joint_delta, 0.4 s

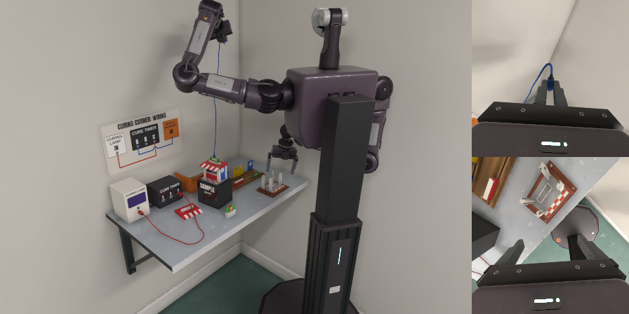R joints -8 1 -51 114 -7 -101 69, 268 84 151, 2 13 -99, -21 -97 -14, 110. L joints 126 72 -69 103 -78 11 125, 527 293 736, 82 -38 -44, -28 -92 26, 12. Torso joints 864. Base. Camera -1025 612 828, 89 -21 -40, -24 -97 -1

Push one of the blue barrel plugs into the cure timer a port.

L500500500500500500500488 B500500500
